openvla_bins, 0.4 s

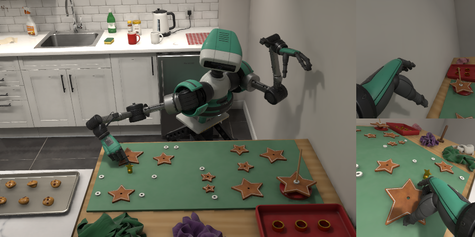R -257 187 1882, 40 69 61, 45 43 -78, 73, tips 16 -12 123, 15 108 123, 6 44 74, -10 40 66, -22 39 60. L 537 -215 1797, 11 98 -18, -62 21 75, 96, tips 15 12 123, 21 -106 124, 4 -106 125, -12 -107 122, -28 -104 102. Base. Camera 1093, -3 -87 -49

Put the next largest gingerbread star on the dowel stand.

128 128 129 128 128 128 123 128 140 128 128 114 130 128 128 128 128 128 128 128 128 128 128 128 128 128 128 128 255 128 128 128 128 128 128 128 128 128 128 128 128 128 128 128 128 128 128
